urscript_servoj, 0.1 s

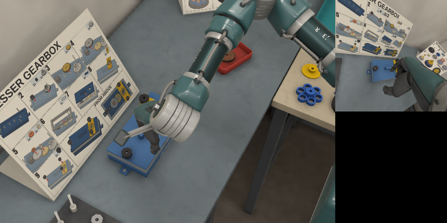R joints 110 17 -110 112 73 -93 129, 496 9 188, 0 1 -100, 82 -58 0, 32, tips 15 14 125, 15 79 125, 6 43 74, -10 40 66, -22 39 60. Torso joints 728. Base. Camera 171 486 1043, 30 -53 -79, -87 -50 0
servoj([1.9163, 0.3021, -1.9121, 1.9495, 1.2770, -1.6252, 2.2431])
rq_move(171)
set_thumb([0.015, 0.014, 0.125])
set_index([0.015, 0.079, 0.125])
set_middle([0.006, 0.043, 0.074])
set_ring([-0.010, 0.040, 0.066])
set_little([-0.022, 0.039, 0.060])
set_torso([0.728])
set_base([0.000, 0.000, 0.0000])

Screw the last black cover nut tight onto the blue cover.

servoj([1.9224, 0.3999, -1.9447, 1.9229, 1.1511, -1.3743, 1.8553])
rq_move(181)
set_thumb([0.015, 0.017, 0.125])
set_index([0.015, 0.074, 0.125])
set_middle([0.006, 0.043, 0.075])
set_ring([-0.009, 0.040, 0.066])
set_little([-0.021, 0.039, 0.060])
set_base([0.000, 0.000, 0.0001])
